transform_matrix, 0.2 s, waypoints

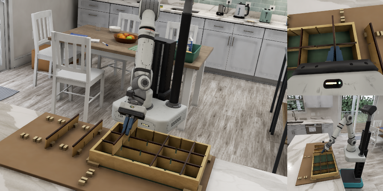R 515 202 120, 63 12 -76, 20 -98 0, 5. Base. Camera 1666 880 835, -82 -44 -38, -50 86 11
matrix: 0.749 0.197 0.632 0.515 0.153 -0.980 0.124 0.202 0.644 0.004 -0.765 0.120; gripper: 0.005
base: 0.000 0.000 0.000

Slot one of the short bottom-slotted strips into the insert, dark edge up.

matrix: 0.749 0.197 0.633 0.516 0.153 -0.980 0.125 0.202 0.645 0.003 -0.764 0.111; gripper: 0.000
